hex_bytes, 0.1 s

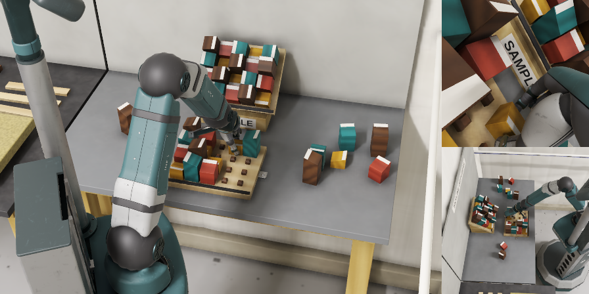R -10 1232 1396, 23 97 -2, 9 0 100, 22, tips 14 21 124, 15 71 125, 7 45 63. Base. Camera 1270, -3 66 75, 100 4 0

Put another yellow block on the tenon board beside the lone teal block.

7FB8057E2800800800BA37FD7D98037FC81F801800800800800800800
